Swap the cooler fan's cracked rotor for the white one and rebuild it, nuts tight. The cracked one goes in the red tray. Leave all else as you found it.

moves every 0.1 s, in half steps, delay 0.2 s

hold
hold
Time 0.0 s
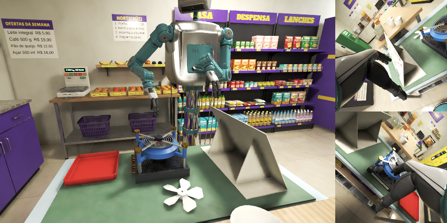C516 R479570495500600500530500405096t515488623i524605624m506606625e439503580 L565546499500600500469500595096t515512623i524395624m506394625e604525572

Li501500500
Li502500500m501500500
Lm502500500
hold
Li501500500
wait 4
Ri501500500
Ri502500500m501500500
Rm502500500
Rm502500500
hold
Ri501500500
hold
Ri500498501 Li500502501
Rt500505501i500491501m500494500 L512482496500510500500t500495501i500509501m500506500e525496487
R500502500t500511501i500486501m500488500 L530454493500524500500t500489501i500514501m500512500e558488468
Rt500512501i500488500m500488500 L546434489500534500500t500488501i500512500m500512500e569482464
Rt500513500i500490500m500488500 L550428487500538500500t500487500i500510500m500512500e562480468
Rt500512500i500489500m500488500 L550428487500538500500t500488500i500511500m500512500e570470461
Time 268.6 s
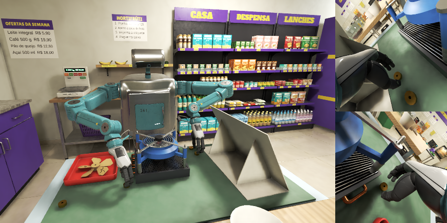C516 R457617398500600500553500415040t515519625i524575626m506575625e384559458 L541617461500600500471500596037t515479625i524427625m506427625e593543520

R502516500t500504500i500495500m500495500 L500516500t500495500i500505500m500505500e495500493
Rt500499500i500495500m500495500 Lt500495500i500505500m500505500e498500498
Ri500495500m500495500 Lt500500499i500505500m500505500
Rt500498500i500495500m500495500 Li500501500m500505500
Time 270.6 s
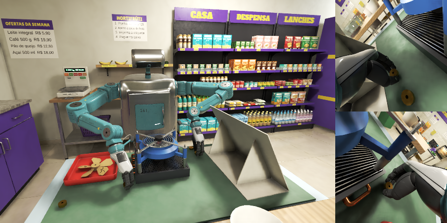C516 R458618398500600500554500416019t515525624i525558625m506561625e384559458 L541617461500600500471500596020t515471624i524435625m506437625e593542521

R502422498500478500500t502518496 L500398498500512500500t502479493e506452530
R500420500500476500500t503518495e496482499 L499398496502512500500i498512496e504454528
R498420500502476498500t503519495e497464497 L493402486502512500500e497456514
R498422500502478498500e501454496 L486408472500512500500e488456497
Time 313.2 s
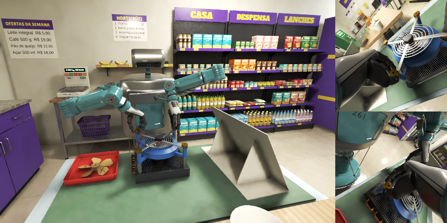C516 R460585457500600500587500550019t516526624i525560626m506561625e375556461 L509585467501600500466501594020t516471624i524435625m506437625e570517501

hold
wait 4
R500500498500512500500t502520494i499489496m500493497 L500498500500514500500t501486496m499507497
R500500498498526500500t502521494i498488496m500492497 L500500500500530500500t501484496i498509498m499508497
R502500498498532500500t502522493 L500500502500536502500t501482495i498510497m500509496
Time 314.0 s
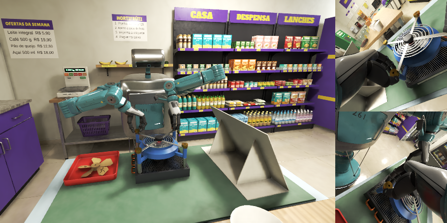C516 R460585457500600500587500549019t515526624i523560626m506561625e375555462 L509585467501600500467501594020t516471624i524435625m506437625e571517502

R500502500500532500500 L500500500500536502500t501481494
R500502500500530500500 L500500500500536500500t501484495i499510497
R500502500500534500500 L500500500502542500500t500486496i499508498m500507497
R500502498500554500500 L500500502502564500500t500488497e547520547
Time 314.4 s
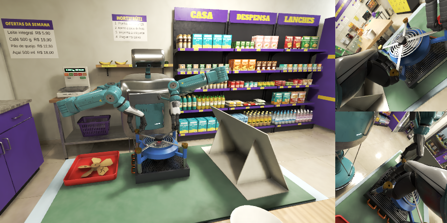C516 R460585457500600500596500528019t515527624i524560626m506561625e371555464 L509585467500600499492501600019t516470624i524435625m506437625e578520507

R500502500500576500500 L500500502500588500500i499507498e550512560
R500502500500580500500 L500500502500594500500t500487496i499508498
R500502500500574498500 L500500502500586500500t500485495i499509497m500509496
R500502500500574500500 L500500502500572502500t501482495i498511497m500510496
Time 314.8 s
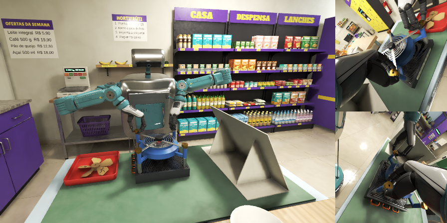C516 R460585457500600499599500484019t514527624i524560626m506562625e366552466 L509585467501600500543500590020t516470624i524435625m506436625e587523517

R500502502500582500500 L500496502500542502500t502482494
R500500502500578500500
R500498502500548500500
Rt505521494m500490496
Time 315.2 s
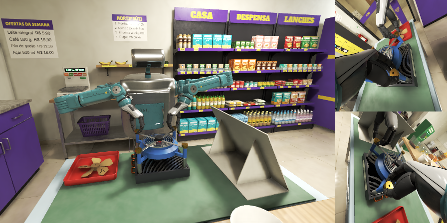C516 R460585456500600500575499433019t514527624i523560626m506562625e371551463 L509585466500600499576501565019t516470624i524435625m506436625e589526519

R500498502
Rt505516496i499490497m500493497
Rt504518495i498489496m499492497
Rt504520494i498488496m499491496
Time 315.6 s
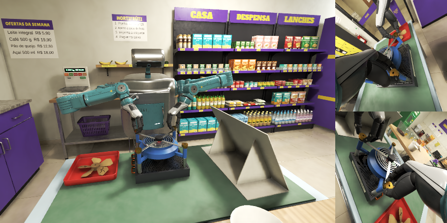C516 R460584456500600499565499424019t514527624i524560626m507562625e373551462 L509585466500600499576501565019t516470624i524435625m507437625e589526519

Rt503514497i498492498m500494498 Lt501488497i499507498m499507497
R502500502t501503500i500498500m500499500 Lt500497499i500502499m500502499
Rt500499500i500501500m500501500 L500498502t500501500i500499500m500499500
Rt500499500i500501500m500501500 L500498502t500501500i500499500m501499500
R505500503500496500500t500498499i500502499m501502499 L499498496502496500500t500502500i500498500m500498500
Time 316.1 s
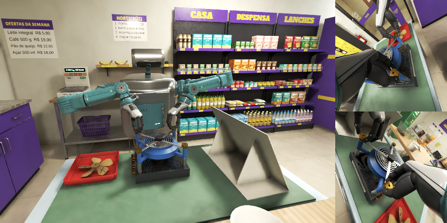C516 R460584456500600499565499424022t514525625i524561626m506563626e373551462 L509584466500600499576501565022t515472624i524434625m506435625e589526519

R522502501500484500500t500498500i500503500m500502500 L497500475502484500500t500502500i500498500m500498500e487486485
R538504494500472500500t501496500i500507500m500506500e519498490 L495504458500472500500t500503500i500497500m500497500
R538502486500468500500i500507500m500505500 L489504457500468500500
R531500478500468500500 L481502465500468500500t500495499
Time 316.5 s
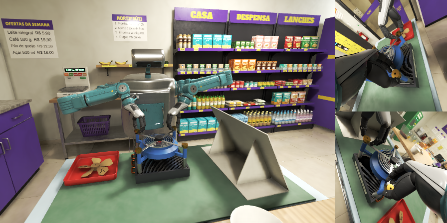C516 R465585457500600500573500432032t515519625i524565626m507567626e375551461 L509585462500600500569500573033t515480625i524432625m506433625e587524516

R517500471500468500500t500505499 L472500480500466500500t503492499
R501500467498468500500t497507499 L468500495500466500500t506491499
R484500472498468500500t493507499 L470500514500466500500t508493499
R469500481498466500500t489503500i500499500 L480500528500466500500t510497500
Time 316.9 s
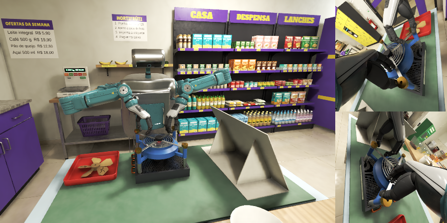C516 R470585452500600500587500451033t524521624i524570626m507570625e377551460 L505585457500600500549500587028t509474623i524430625m507431625e581522510

R464500498500466500500t490497501 L499502535500466500500t507502501
R466504515500466500500t493493501m499499500 L516502530500466500500t503504501e501486506
R475504531500466500500t497491502 L530500521500466500500t500505501
R488500538500466500500t500493501 L539500510500468498500t498505501
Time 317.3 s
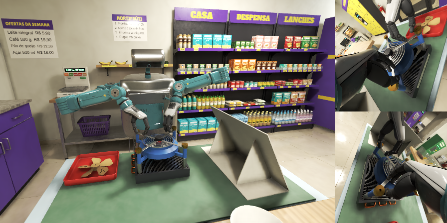C516 R463585451500600499596500473028t511526624i524569626m507570625e370552464 L504585463499600500526500596025t520471623i524430625m507431625e579519508

R506500540502468500500t503496501 L542502497500468498500t495505501
R521500535502468500500t504498500 L539502480500466498500t492503500
R532500523502468500500t505502500 L528502467500466500500t491498499
R535500508500468500500t505505500 L512500462500468500500t493492499
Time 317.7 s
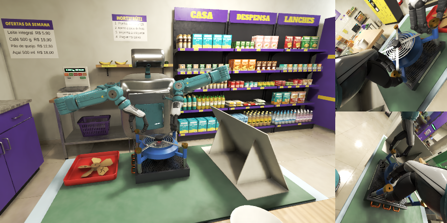C516 R463585459500600499600500498038t511515625i524569626m506569625e370553464 L511585463500600500502500600037t520483625i524430625m507431625e580519510

R533500491500466500500t503509499 L493500466500468500500t498489499
R523500478500466500500t498511499 L479500475500468500500t502489499e450486458
R507500469500468498500t493511498 L472500490500468500500t507491499e447480462
R492502463498468500500t490507499e511500494 L468502505500470500500t510496500
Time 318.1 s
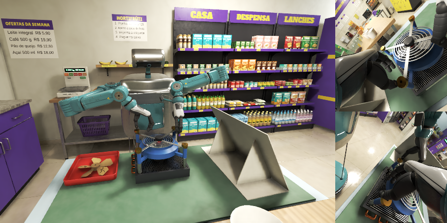C516 R470585460500600500598500522034t526520624i524569626m506569625e378554460 L512585457500600500478500598028t506474623i524430625m507431625e574517504

R473502472498466500500t489499500 L472502525t510502501
R464502488500468500500t492493501 L484504537t507507502
R460504506500476502500t496490502 L502504539t503510502
R467502521500484502500t500490502 L520504533502500498500t499512503
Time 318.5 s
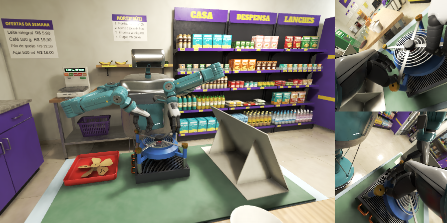C516 R466585455501600500590499544023t511530622i524569626m506569625e379555460 L507585460499600499465500594019t520465622i524430625m507431625e567515500

R481500533t503493501 L535504518t495511502
R500500539t505497501 L541502499t492508502
R520500533t506501500 L534502477t491501500
R533500519t505505500 L518502463500500500500t491494499
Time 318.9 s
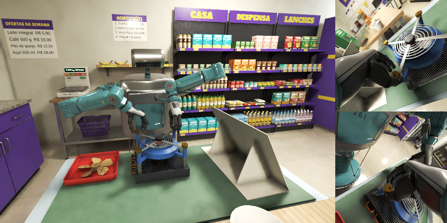C516 R461585461500600499586500551038t510515625i524569626m506569625e375556461 L512585464500600500465500594038t522484625i524430625m507431625e572515504

R539500498t503509500 L496502460t495489499
R537500479t499511499 L479502467t501486499
R522502464t494511499 L463500482t507486499
R505502456t488510499 L459500499t511490499e464488478
